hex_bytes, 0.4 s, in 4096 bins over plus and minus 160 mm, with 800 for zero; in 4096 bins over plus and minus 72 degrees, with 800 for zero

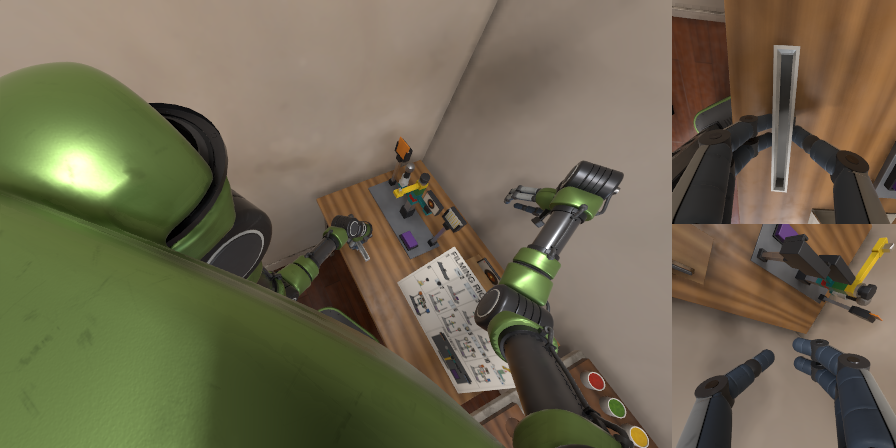R 557 661 393, -21 84 50, -78 -45 44, 20, tips 0 -19 145, 12 18 146, -12 18 146. L 96 977 381, 1 100 0, 91 0 41, 14, tips 0 14 144, 12 -17 146, -12 -16 146. Base. Camera 1029, 0 90 43, 100 0 0

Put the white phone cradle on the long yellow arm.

9076DB89582F79B991D788008008008008008008008008008418C94DE800800800FFF800800800800800800800800800800800800
